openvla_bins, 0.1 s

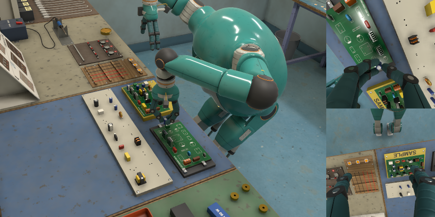R -59 -286 1385, -5 79 61, 37 59 -72, 126, tips 0 -75 146, 12 74 147, -12 74 147. L 5 36 1188, -2 79 61, -100 -4 2, 4, tips 0 10 145, 12 -10 147, -12 -10 146. Base. Camera 834, 5 -79 -61

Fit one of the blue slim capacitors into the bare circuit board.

128 128 128 128 128 128 255 128 128 128 128 128 128 128 128 128 131 133 132 128 128 128 1 128 128 128 128 128 128 128 128 128 128 128 128
